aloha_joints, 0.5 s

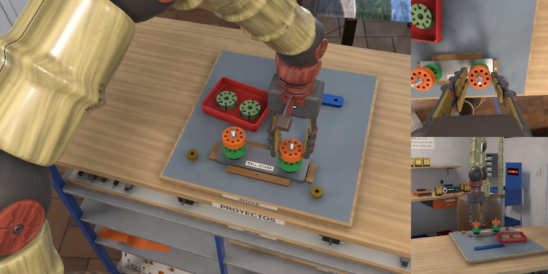R joints 14 16 35 90 0 39 -21, 576 -137 100, 0 0 -100, 11 -99 0, 51. Torso joints 259. Camera 9 -295 868, 53 34 -78, 44 -90 -9
[0.247, 0.279, 0.611, 1.563, 0.000, 0.678, -0.359, 0.38, 0.259]

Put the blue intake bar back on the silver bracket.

[0.247, 0.265, 0.603, 1.568, 0.001, 0.695, -0.359, 0.49, 0.259]
